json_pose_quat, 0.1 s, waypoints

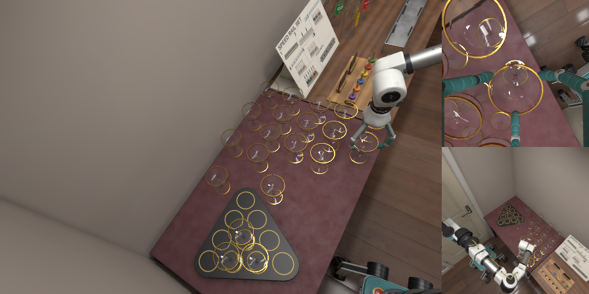R 311 -477 117, 0 0 -100, -35 94 0, 81, tips 0 -46 199, 41 24 199, -41 24 199. Base. Camera 412 174 1069, 37 -41 -83, -90 -40 -20
{"arm": {"position": [0.311, -0.477, 0.117], "rotation": [0.002, 0.178, -0.984, 0.000], "gripper": 0.081, "thumb": [0.000, -0.046, 0.199], "index": [0.041, 0.024, 0.199], "middle": [-0.041, 0.024, 0.199]}, "base": [0.000, 0.000, 0.000]}

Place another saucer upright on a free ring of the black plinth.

{"arm": {"position": [0.312, -0.474, 0.133], "rotation": [0.000, 0.173, -0.985, -0.002], "gripper": 0.067, "thumb": [0.000, -0.032, 0.197], "index": [0.020, 0.011, 0.196], "middle": [-0.021, 0.011, 0.196]}, "base": [0.000, 0.001, 0.000]}
